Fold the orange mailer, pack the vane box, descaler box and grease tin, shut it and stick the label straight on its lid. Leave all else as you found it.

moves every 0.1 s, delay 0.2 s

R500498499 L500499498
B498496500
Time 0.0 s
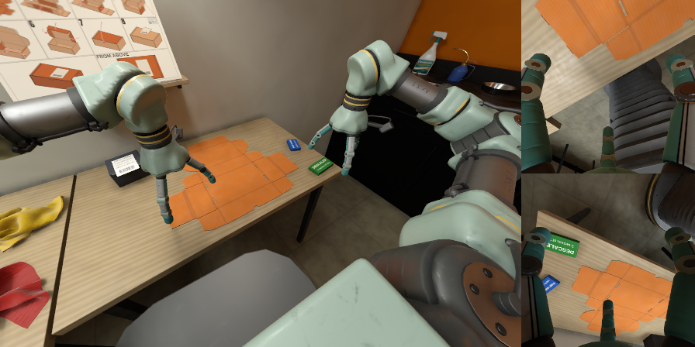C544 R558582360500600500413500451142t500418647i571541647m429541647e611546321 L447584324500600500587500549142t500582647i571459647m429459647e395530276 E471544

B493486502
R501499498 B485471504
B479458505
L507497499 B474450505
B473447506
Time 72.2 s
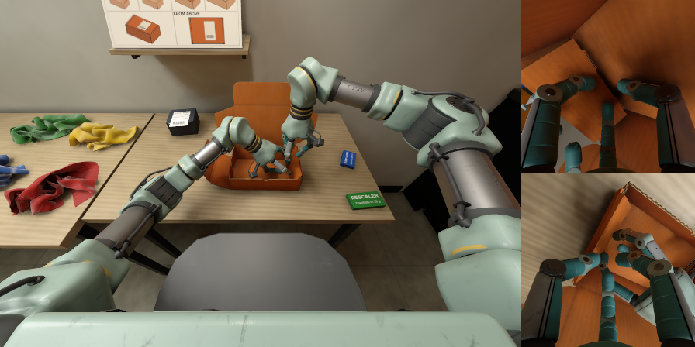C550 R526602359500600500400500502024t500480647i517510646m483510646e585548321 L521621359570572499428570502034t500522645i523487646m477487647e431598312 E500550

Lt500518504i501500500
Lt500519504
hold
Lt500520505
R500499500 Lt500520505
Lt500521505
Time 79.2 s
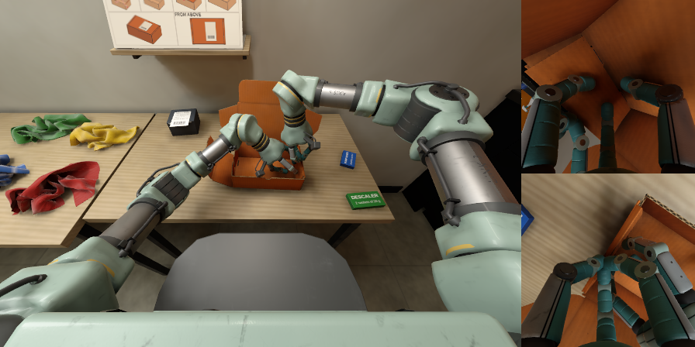C550 R532606359525597501403525503000t500489648i505497643m494497643e579544324 L527619359569572498428569502037t500526647i523486647m478486646e436596315 E500550

R507511498t500512495 L503510499
R507510498t500512495i492500499m507501499 L503510499i501499500
R507510498t500512495m508500499 Lt500502500m498498501
Rt500513495i491498498m509499498 Li500500501m497498501
Rt500513494i490497497m510498497 Lt500505501i500501500m497499501
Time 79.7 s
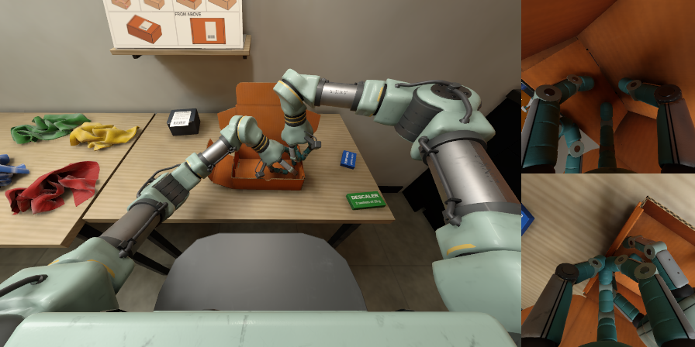C550 R532606359524597500403524503000t500490648i505500644m494499644e579543324 L526621359569572498428569502036t500523646i524485647m479485646e436597314 E500550

Rt500514493i489496495m511497495 L504506499t500506502
Rt500515492i488496494m512497494 Lt500507502i499500499m496499501
Rt500516492i487495494m513496494 Lt500508503i499500500
Rt500516491i486495493m514496493 Lm496499502
R502500500500500500500t500517490i485494492m515495492 L501500500500500500500t500509503
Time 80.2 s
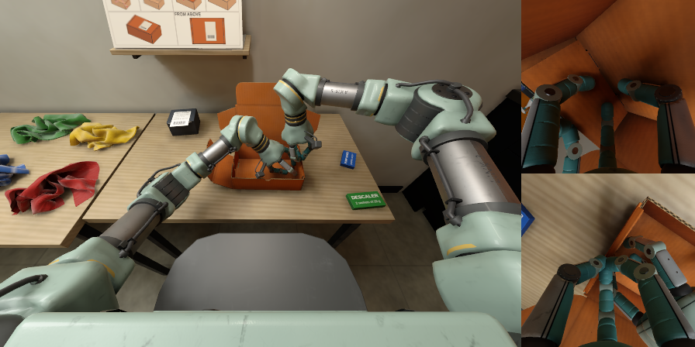C550 R532606359524597500403524503000t500491649i505500645m494500645e580543324 L526621358569573497427569502035t500523645i523486647m478487646e436596314 E500550

Ri485493491m515494491 Lt500510503
Ri484493490m516494490
Rt500518489i484492489m516493489 Lt500511503
Ri483491488m517492488 Lt500511504
Rt500512493i490495494m510496494 L500501499t500511504m497497501
R501504498t500505497i498500500m501500500 L500503499t500512504m497496501
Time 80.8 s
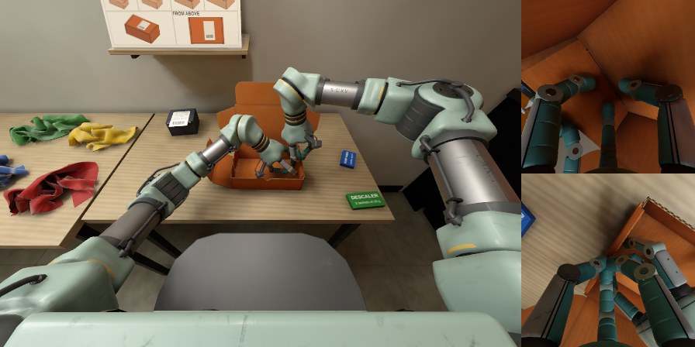C550 R532605358524597500403524503000t500492648i505501645m494500645e579543323 L526621358568573497427569502035t500524645i523487647m477488647e435596314 E500550

R502510498499500500500i498501499 L502507499501499499500i500499500
R503513498 L502509499t500512503
R503514498t500506496i499501499 L502509499t500513503m498495500
Rm501501500 L502509499
Rt500511494i493499497m507499497 Lt500514504
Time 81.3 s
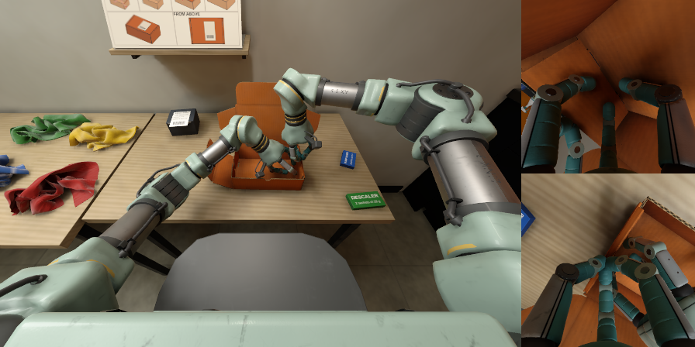C550 R532606359524597501403524503000t500490648i505500644m493499644e579544324 L526621358569572498428569502036t500524646i523487647m476487647e436596314 E500550

Rt500524486i478491486m521491486 Lt500516504m499496501
Ri478491486m522492486
Rt500519490i482494491m517494491 Lt500517504m499497501
Rt500515492i487496495m512497495 Lt500526503i507497500m492493501
Rt500511495i492499499m508500499 L503507499t500529503i507496500m491492501
Rt500511496i493500500m507501500 L503506499t500531503i506497500m490492501
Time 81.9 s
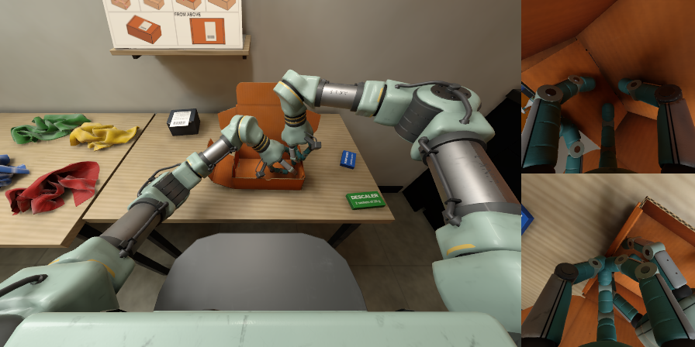C550 R532606359524597501403524503000t500490648i505499643m494498643e579544324 L526621359568573498427568502036t500523645i523486647m476486647e436596315 E500550

L503506499t500531503m491492501
R505512499 L502507499500499499500t500531503m492492501
R505513499m508501499 L502507499t500531503i502497500
R505514499i493499498 L502508499t500531503m493490501
R505515499 L503508499t500531503i503495501m493489502
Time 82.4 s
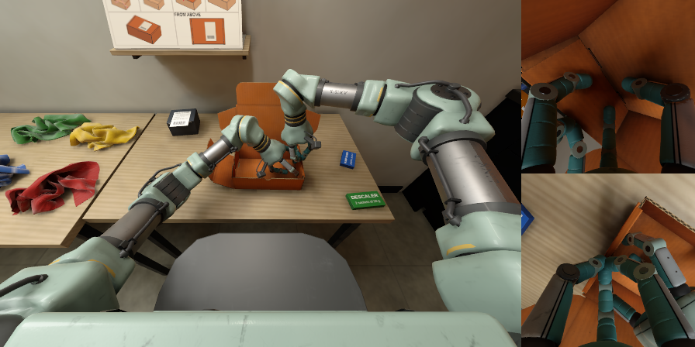C550 R532606359524597501403524503000t500490649i504499644m494499644e579544324 L527621359570572498428570503046t500529644i528486646m471486646e437597315 E500550

R505517499 Lt500532503m493488502
R505518499 Lt500532503i503494501m493487502
R505520499 L503509499i503493501
R505521499 Lt500533503i503492501m493486502
R506523499 Lm493485502
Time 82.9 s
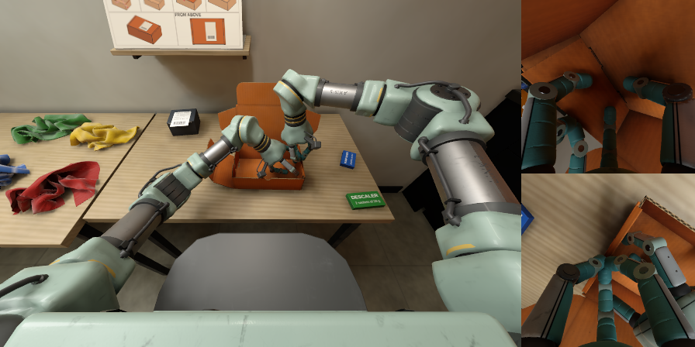C550 R532606359524597501403524503000t500489649i505498644m494498644e579544324 L528620359570572498428570503047t500530644i529486646m470486645e437597315 E500550

R506524499 Lt500534503i503491502m493484503
R506525499 Li504490502
Rt500513494 Lt500535503m493483503
Li504489502m493482503
Lt500535503i504489502
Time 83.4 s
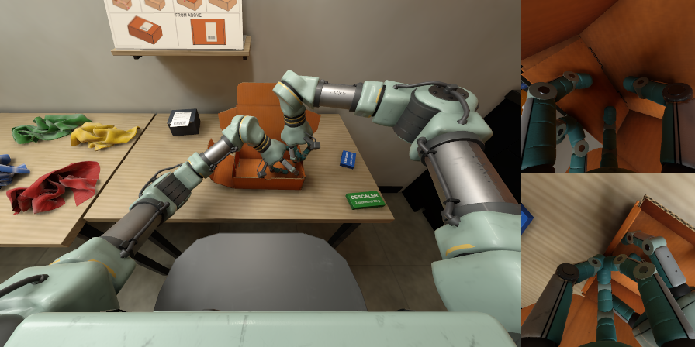C550 R532606360524597501403524503000t500489649i505497643m494497643e579544325 L528620360570572499428570502047t500530644i529486646m470486646e438597315 E500550

L504509499t500535503i504488502m493481502
Lt500536503m493481502
Li504488502m493481502
Lm494481502
Li504488502m494481502
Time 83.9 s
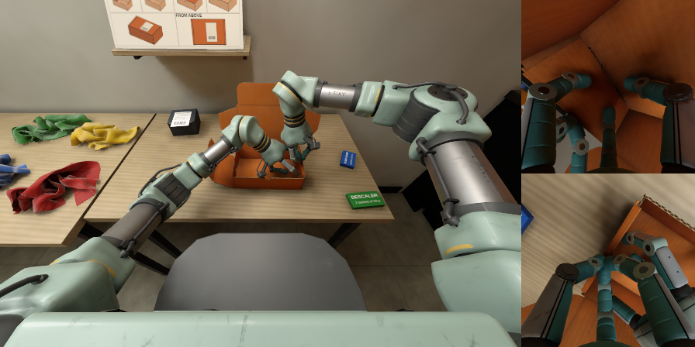C550 R532606360525597501403525503000t500488649i505497643m494497643e579544325 L528620360570572499428570502050t500531645i529484646m470485646e437597316 E500550

Lt500509503i496499500m504496500
L505511499t500490498i480510492m521509492
R507525499 L504512499t500478491i467518482m534517482
L504512500t500475489i468519480m533520480
L503510501t500509504i514493506m486493506
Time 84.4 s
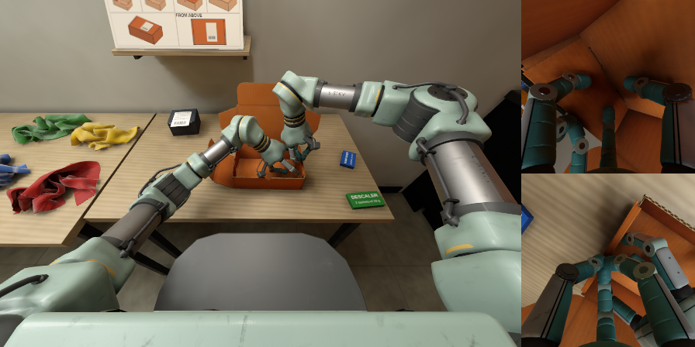C550 R532606360525597501403525503000t500489649i505497643m494497643e579544325 L528621359569572498428569501033t500526644i519488644m480487644e438596316 E500550

R508526498 L502509501
hold
Lt500510503m486490505
Lt500511503i506495502m490492503
R502501502500500500500 L502501501500500500500t500512502i505494502m490491503
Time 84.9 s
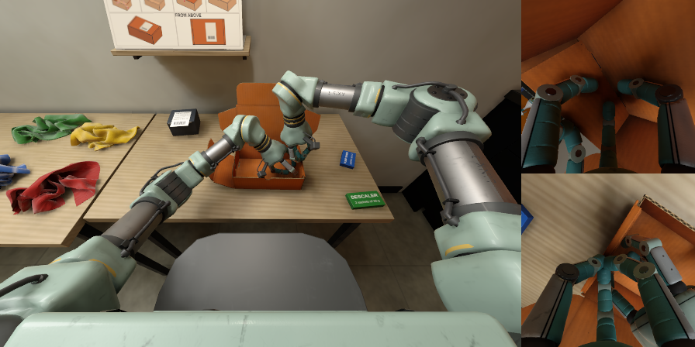C550 R532607360524597502403524503000t500489649i505497643m494497643e579544325 L528622359568573497427568501032t500521644i523489645m477489645e438596316 E500550

Lt500514502i506494502m489491503
L502500501t500515503i506494503m489490504
Lt500516504i505495502
Lt500516504m493491503
Lt500516504
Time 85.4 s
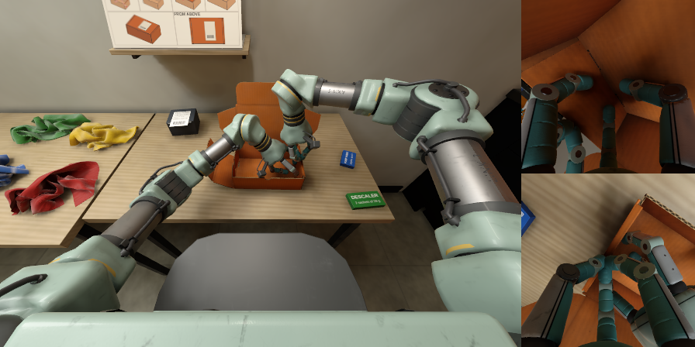C550 R531606359525597501403525503000t500490649i506499645m494499645e578543324 L527621358567574496426567501042t500525643i527486646m472486646e437595315 E500550

Rm508500497 Lt500516504i502495501m495491502
R503512497499500501500 L502505498t500517505
R506525496498500501500 L503510498501500498500m497491502
R507530495497500501500 L503512498502500497500t500517504m497490501
Lt500518505i501496501m498490501
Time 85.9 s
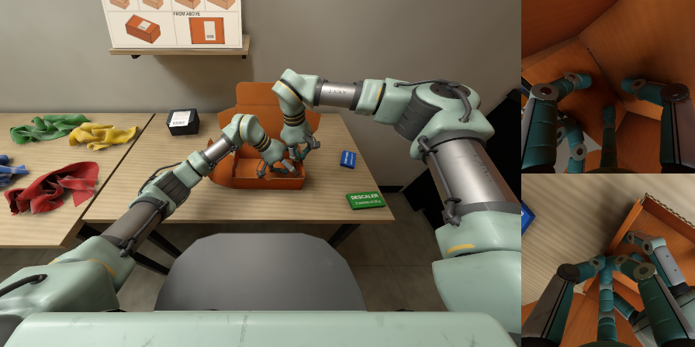C550 R532606359524597502403524503000t500490649i505499645m494499645e579544324 L527621359568573497427568501046t500527644i528485647m470486647e437596315 E500550

R508529496 Lt500519504i500496500m499491500
Ri491499497m509500497 Lt500520505m500491500
Rt500514494i490499497m510500497 Lt500521505i500497500
Rt500515493i489498496m511499496 Lm501491500
Ri488498495m512499495 L502501501500500500500t500522505i499497500m502492500
